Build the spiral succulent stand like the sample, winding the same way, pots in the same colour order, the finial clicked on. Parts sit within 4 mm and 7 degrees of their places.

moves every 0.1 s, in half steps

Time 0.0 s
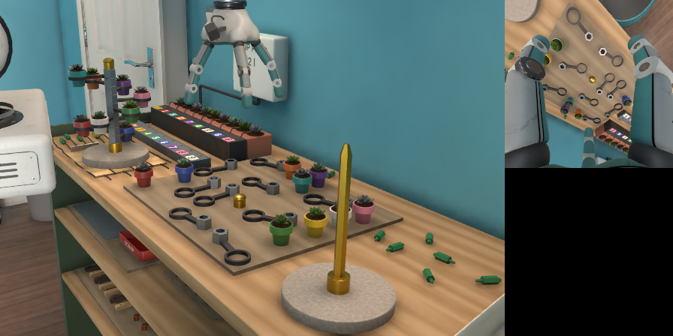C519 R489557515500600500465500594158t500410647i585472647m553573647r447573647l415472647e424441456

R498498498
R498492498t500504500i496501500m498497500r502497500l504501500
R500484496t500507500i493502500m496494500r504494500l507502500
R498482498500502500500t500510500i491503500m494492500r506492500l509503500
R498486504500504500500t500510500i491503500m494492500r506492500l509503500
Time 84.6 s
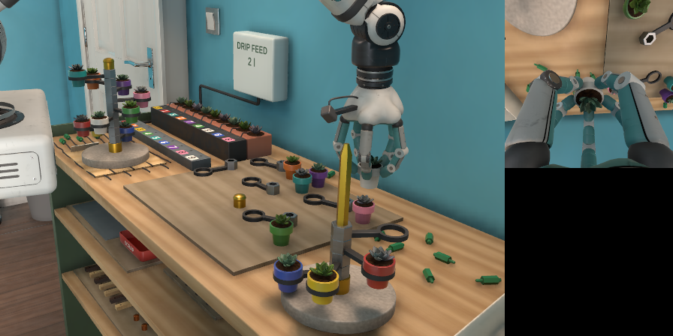C519 R551586492504600508535491593040t500472646i526491646m516522646r483523646l474491646e467468458

R518480387502424502500
R507488379502426500500
R499496380502432500500
R494500390502444500500
R493506412502460500500
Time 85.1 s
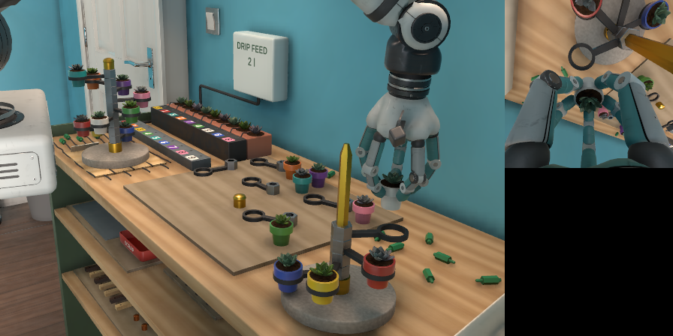C519 R554583461497599511470488595040t500472646i526491646m516522646r483523646l474491646e469468443

R495512444500478500500
R496512472500490500500
R497506490
hold
hold
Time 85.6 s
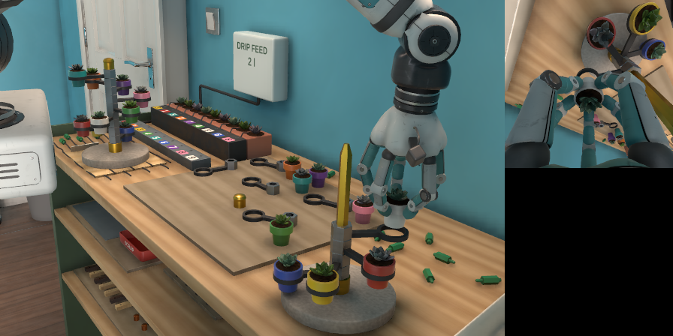C519 R553585450495599512456487589040t500472646i526491646m516522646r483523646l474491646e470468440

hold
Rt500510496m491489494l513504494
hold
R498498502
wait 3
R496510500498500498500
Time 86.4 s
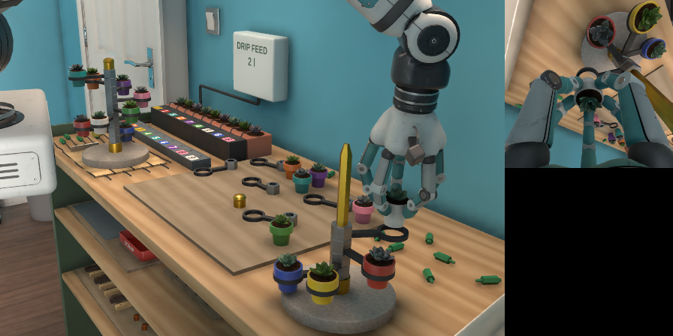C519 R554585451495599511456488589039t500472646i526491646m516522646r483523646l474491646e470468440

R496522502
R496530500498500498500
R498532498
R498526498
R498516498
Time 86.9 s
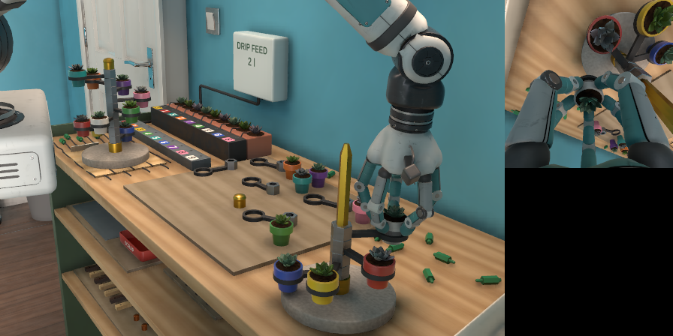C519 R553593451496599510456490589039t500472646i526491646m516522646r483523646l474491646e473471441

R498508498
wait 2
Rl512503495
Rt500507497i491503496m493491496r506492496l509502496
R498500500t500503499i497501499m498497499r502497499l503501499
Rt500499500i501500500m500501500r500501500l500501500
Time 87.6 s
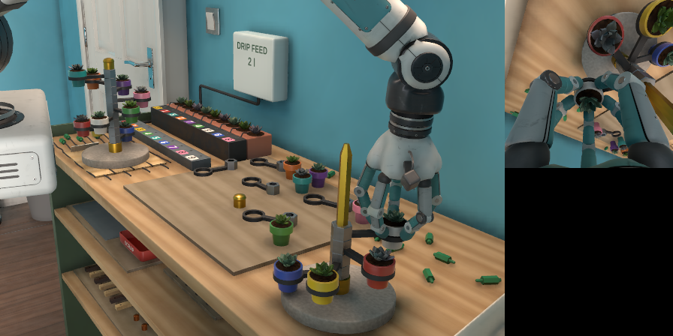C519 R553595451496599510456490589040t500472646i526491647m516523646r483523646l473491647e473472441

Rl499500500
R498498498t500499500m500500499r500501500
Ri501500500m500500499r499500500l499500500
Rt500497500i503499500m502502500r498502500l498499500
Rt500495500i505498500m504505501r497504500l495498500
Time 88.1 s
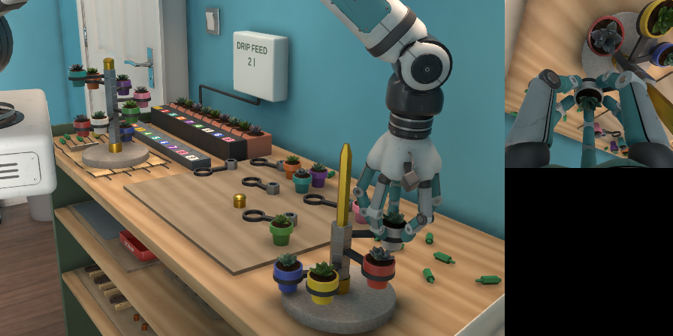C519 R553595451496599510456490589045t500470647i529491647m518524646r482525646l471491647e473472441

R498484500
R498460500m502502500
R498428500500498500500
R498396500
R494378506500496500500
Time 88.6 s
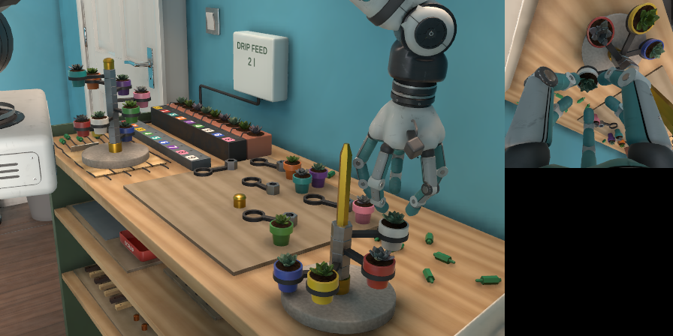C519 R553583451496599510455490589053t500465647i533489647m521528646r479528646l466489647e468465441

R489380519500492498500
R482402537498488498500
R475434557498488500500
R468470580498486500500
R460500598498484498500
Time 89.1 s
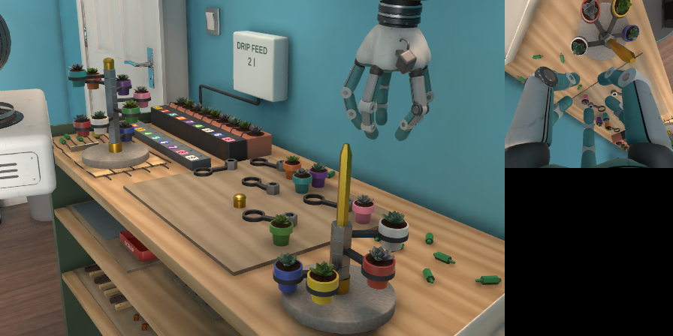C519 R548558464497600508446492584053t500465647i533489647m521528646r479528646l466489647e457456445

R454524611500482498500
R452544613500478498500
R452554613498478498500
R452556611498478498500
R454558609498476496500
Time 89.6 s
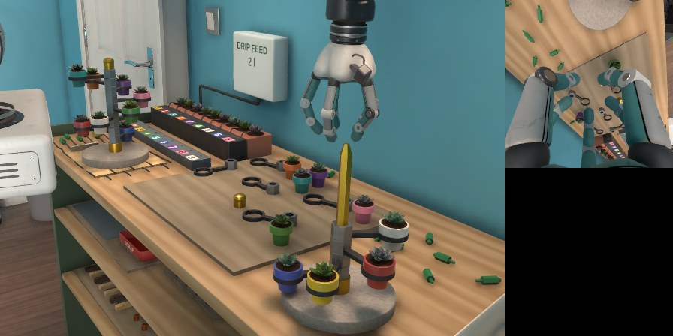C519 R536570495498600505430495572053t500465647i533489647m521528646r479528646l466489647e455457459

R454558609500476496500
R454558609500476498500
R454558609498476498500
R454558609498478498500
R454558609500480498500
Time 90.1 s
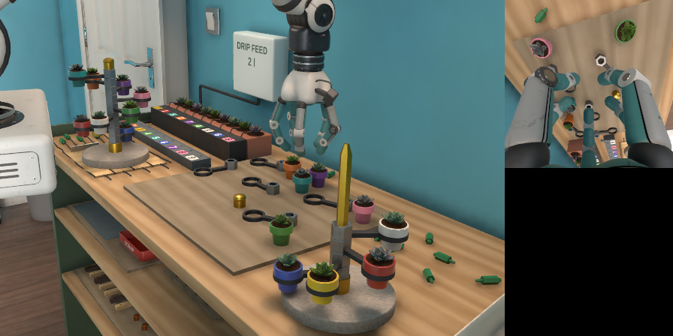C519 R523587526499600502416498554053t500465647i533489647m521528646r479528646l466489647e456466476

R454558609500480498500
R456558609500482498500
R458556603500484500500
R461552592500486500500
R470544570500490498500
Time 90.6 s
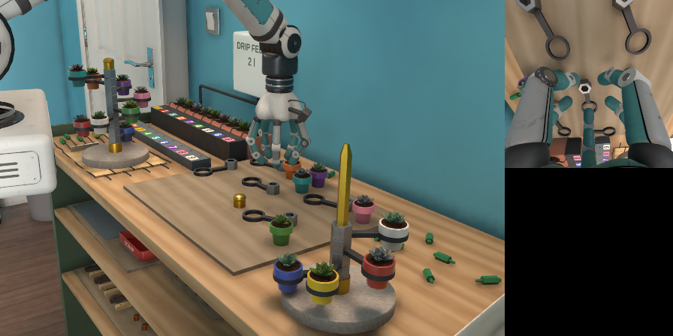C519 R513602553499600500409499541053t500465647i533489647m521528646r479528646l466489647e455481494

R480532541
R489518519502498500500
R496506504
hold
R500498498
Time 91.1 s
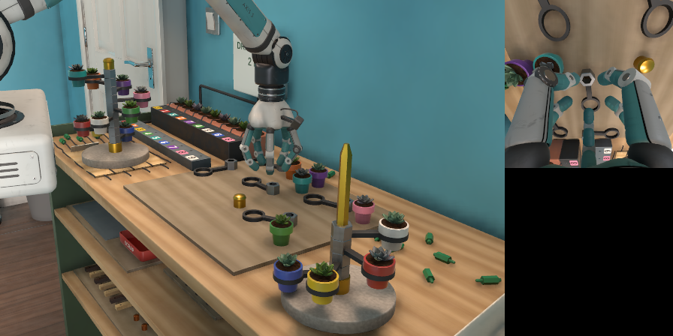C519 R509608561500600500407500537053t500465647i533489647m521528646r479528646l466489647e455487498

hold
R498506498
R498522496
R500536496
R500540496
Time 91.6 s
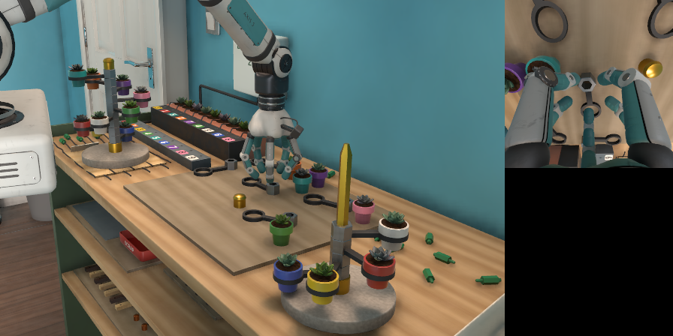C519 R509614561500600500407500537053t500465647i533489647m521528646r479528646l466489647e456490499

R498534498
R498526498
R498514498
hold
hold
hold
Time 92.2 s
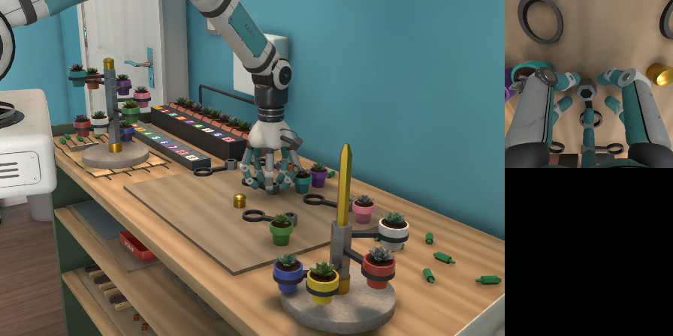C519 R509620562500600500407500537053t500465647i533489647m521528646r479528646l466489647e457494500

hold
R500498496
hold
R500496496
hold
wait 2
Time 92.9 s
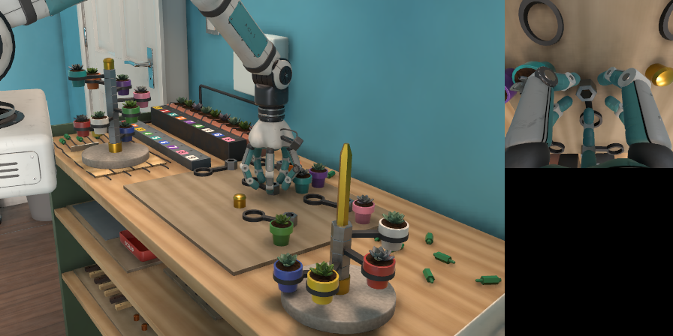C519 R509619561500600500407500537053t500465647i533489647m521528646r479528646l466489647e457494500

Ri489504502l511504502
hold
Ri489504501l511504501
Ri487504499l513504499
Ri486504497l514504497
